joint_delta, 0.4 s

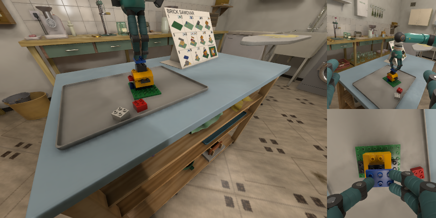R joints 84 76 -57 109 -89 92 75, 473 -273 912, 0 -1 -100, -92 38 0, 22, tips 0 -20 146, 12 19 147, -12 19 147. L joints 21 52 31 141 -72 55 -104, 378 175 1135, 46 -89 -7, -89 -46 5, 126, tips 0 75 145, 12 -74 147, -12 -74 147. Torso joints 432. Base. Head -46 38. Camera 163 -62 980, 55 -57 -61, -72 -70 0

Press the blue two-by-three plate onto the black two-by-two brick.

R489507504499507488481485t500519493i500486495m500486495 B500500500
